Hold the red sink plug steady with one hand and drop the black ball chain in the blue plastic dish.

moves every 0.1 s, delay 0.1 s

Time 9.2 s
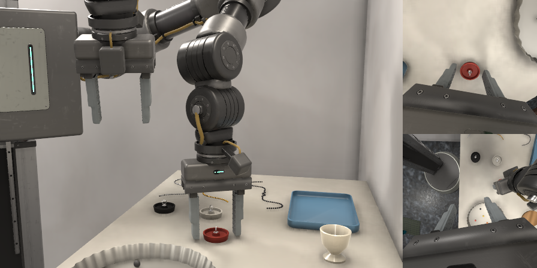C509 R470521416499597526600500503065e405446399 L508571423500600500402501481064e525462467

hold
R500500500501501500500 L499498500
R503504503502503500500 L499490500
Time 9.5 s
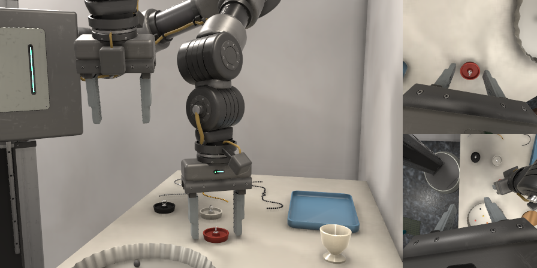C509 R470521416499597526600500503065e405446399 L507571423501600500402501481064e525462467

R508510506503507500500 L500481501
R514518509506511500500 L505471509500502500500
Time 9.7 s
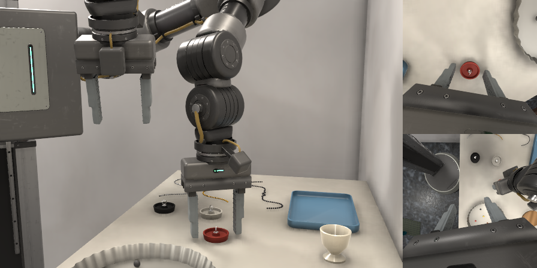C509 R471522417500596528600500501065e405448398 L507569423501600500402501481064e525460468

R519524511508515499500 L510467521500505500500
R523526512509516498500 L516472533500507500500
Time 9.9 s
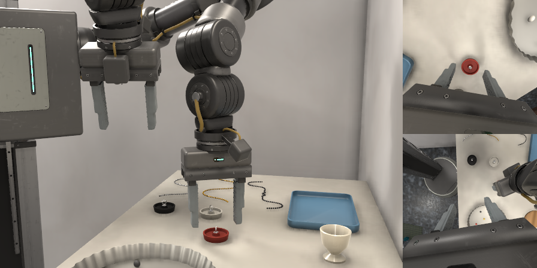C509 R474526419502595532600501492065e407454396 L509563425501600500402501483064e526455474

R525527512508517498500 L519480542500508501493
R525526511508517498500 L522487546501508501500
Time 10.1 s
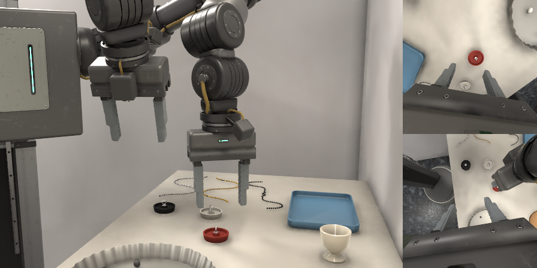C509 R479531421507593537598500481065e409460394 L512557432501600500401501488064e528452484

R525527509508517497500 L522490547501509500485e513501554
R526526507509517496500 L522492547501509499500
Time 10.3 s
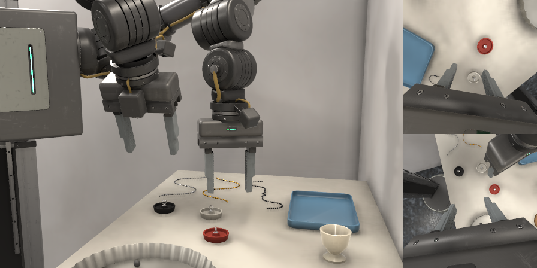C509 R484536423512590541595501469065e411467392 L516555442500600500400500494050e530452495

R526525505508517495500 L522494546500508500493
R527525504508518495500 L523497547500508500500
